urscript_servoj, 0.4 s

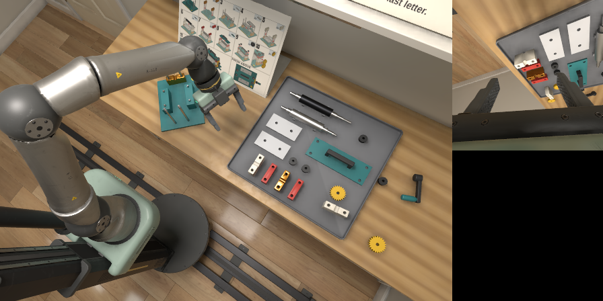R joints -8 22 -21 101 -23 64 -71, 493 -177 205, -16 -46 -88, 94 -34 0, 86. Torso joints 469. Base. Camera 265 -441 958, 17 27 -95, 54 -83 -14
servoj([-0.1414, 0.3830, -0.3693, 1.7705, -0.4084, 1.1156, -1.2339])
rq_move(56)
set_torso([0.469])
set_base([0.000, 0.000, 0.0000])

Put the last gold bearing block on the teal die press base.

servoj([-0.1421, 0.3812, -0.3695, 1.7724, -0.4092, 1.1152, -1.2330])
set_base([-0.001, -0.114, 0.0015])
